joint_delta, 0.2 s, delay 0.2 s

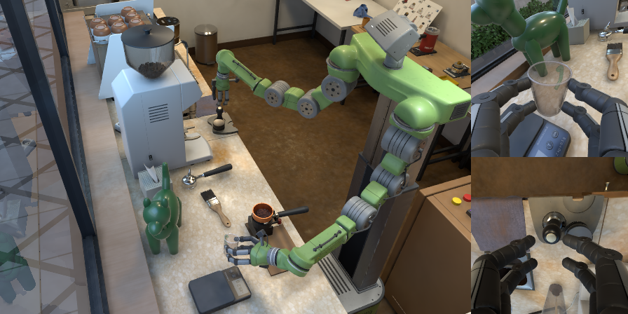R joints 58 37 36 40 48 -131 -98, 405 -708 143, 8 -11 -99, 4 99 -11, 36, tips 18 -26 146, 18 26 147, -18 26 147, -18 -26 147. L joints 18 4 49 43 92 -86 19, 681 162 130, 60 -73 -33, -80 -52 -30, 44, tips 18 29 146, 18 -30 146, -18 -25 146, -18 24 146. Torso joints 777. Base. Camera 1034 973 1321, -30 -69 -66, -93 38 2

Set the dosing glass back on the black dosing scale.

R500500500500500500500501t500500500i500500500m500500500r500500500 L503669348365503720490485t500483495i500523494m500523492r500478492 B500500500
